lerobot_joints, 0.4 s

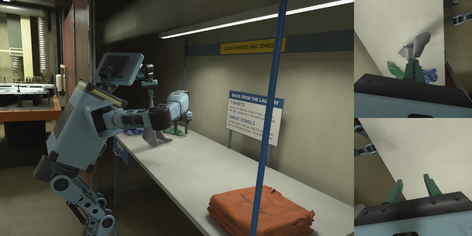R joints 135 64 -90 107 -78 102 -35, 468 -345 1042, 2 0 -100, 98 -17 2, 55. L joints 152 31 -90 94 -68 101 126, 486 134 1187, 19 0 -98, -85 50 -16, 3. Torso joints 395. Base. Camera -255 -1517 1404, 50 84 -20, 87 -50 6
{"right_j1.pos": 135.1, "right_j2.pos": 63.6, "right_j3.pos": -90.0, "right_j4.pos": 107.4, "right_j5.pos": -78.4, "right_j6.pos": 101.6, "right_j7.pos": -35.0, "right_grip.pos": 50, "left_j1.pos": 152.3, "left_j2.pos": 30.7, "left_j3.pos": -89.7, "left_j4.pos": 94.3, "left_j5.pos": -68.4, "left_j6.pos": 100.7, "left_j7.pos": 125.8, "left_grip.pos": 3, "t1.pos": 394.9, "forward.pos": 0.0, "left.pos": 0.0, "turn_left.pos": 0.0}

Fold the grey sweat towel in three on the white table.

{"right_j1.pos": 124.8, "right_j2.pos": 62.1, "right_j3.pos": -83.9, "right_j4.pos": 105.5, "right_j5.pos": -81.4, "right_j6.pos": 103.4, "right_j7.pos": -35.5, "right_grip.pos": 50, "left_j1.pos": 145.7, "left_j2.pos": 30.0, "left_j3.pos": -88.2, "left_j4.pos": 93.0, "left_j5.pos": -70.8, "left_j6.pos": 101.4, "left_j7.pos": 125.2, "left_grip.pos": 2, "t1.pos": 436.2, "forward.pos": -0.2, "left.pos": 0.1, "turn_left.pos": 0.0}
